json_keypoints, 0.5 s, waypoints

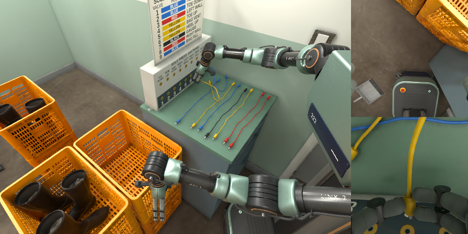R 466 -667 72, 18 -23 -96, 55 83 -9, 7, tips 0 -13 129, 12 11 131, -12 12 131. L 616 83 55, 0 0 -100, 0 -100 0, 126, tips 0 75 145, 12 -74 147, -12 -74 147. Base. Camera 528 388 823, 6 -69 -72, -100 -7 -2
{"right": {"points": [444.6, -639.4, 186.5, 458.6, -677.7, 72.8, 473.4, -655.3, 70.3], "thumb": [0.0, -12.5, 129.4], "index": [11.5, 11.1, 130.6], "middle": [-11.5, 12.1, 130.9]}, "left": {"points": [615.8, 82.3, 174.5, 615.7, 9.5, 54.4, 615.4, 155.6, 54.7], "thumb": [0.0, 75.1, 145.4], "index": [11.5, -74.1, 146.5], "middle": [-11.5, -74.1, 146.5]}, "base": [0.0, 0.0, 0.000]}

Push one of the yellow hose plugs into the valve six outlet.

{"right": {"points": [448.8, -646.0, 184.2, 465.0, -682.5, 70.6, 476.0, -665.9, 68.6], "thumb": [0.0, -0.5, 121.4], "index": [11.5, 0.1, 122.6], "middle": [-11.5, -0.9, 122.9]}, "left": {"points": [616.0, 82.4, 175.1, 615.8, 9.6, 55.0, 615.5, 155.7, 55.3]}, "base": [0.1, -0.2, 0.001]}
